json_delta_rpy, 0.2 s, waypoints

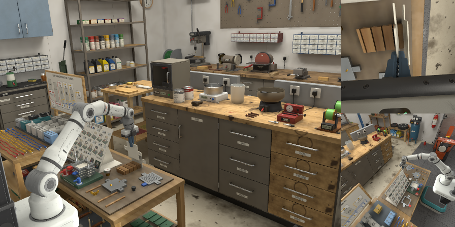R 724 164 177, 8 1 -100, 100 0 7, 2. Base. Camera -426 -1359 954, 68 68 -29, 70 -72 -5

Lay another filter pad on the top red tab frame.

{"arm": {"position": {"x": -7.8, "y": -2.0, "z": 26.0}, "rotation": {"roll": -3.6, "pitch": -2.0, "yaw": -4.0}, "grip": 0.00}, "base": {"forward": 0.1, "left": 0.0, "turn_left": 0.0}}
